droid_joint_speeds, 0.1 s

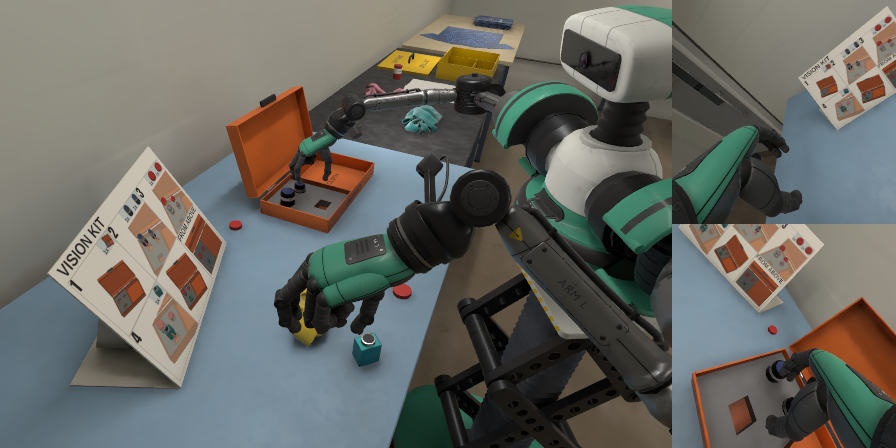R joints 44 83 -46 97 82 -47 2, 509 -433 955, 0 -1 -100, 98 19 0, 58, tips 15 10 124, 24 83 125, 6 83 125, -10 41 66, -21 39 60. L joints 77 73 -46 116 69 -82 38, 500 298 1178, 14 0 -99, -99 0 -14, 56, tips 15 -11 124, 24 -82 125, 6 -83 125, -10 -40 66, -21 -39 60. Torso joints 294. Base. Camera 530 645 1555, -7 -82 -57, -100 5 6

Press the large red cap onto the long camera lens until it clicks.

[-0.14, 0.21, -0.02, 0.44, 0.40, 0.13, -0.55, 0.40, 0.000, 0.000, 0.000, 0.000, 0.000, 0.000, 0.000, 0.000, 0.000, 0.000, 0.000, 0.000, 0.000, 0.000, 0.000, 0.00, 0.01, 0.00, 0.01, 0.00, 0.00, 0.00, 0.42, 0.000, 0.000, 0.000, 0.000, 0.000, 0.000, 0.000, 0.000, 0.000, 0.000, 0.000, 0.000, 0.000, 0.000, 0.000, 0.000, 0.000, 0.000, 0.00]
